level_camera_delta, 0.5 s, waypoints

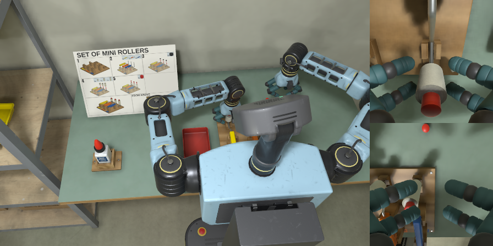R 373 1011 788, 0 100 -1, 100 0 7, 28, tips 19 -22 109, 19 22 109, -19 22 109, -19 -22 109. L 163 1115 731, 0 100 0, -100 0 -7, 35, tips 19 26 110, 19 -25 110, -19 -25 110, -19 26 110. Base. Camera 1992, -2 84 54, 100 2 0

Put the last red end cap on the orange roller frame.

R486603550501499500501t500500500i500500500m500500500r500500500 L458408415500501502500t500501500i500499500m500500500r500500500 B500500500
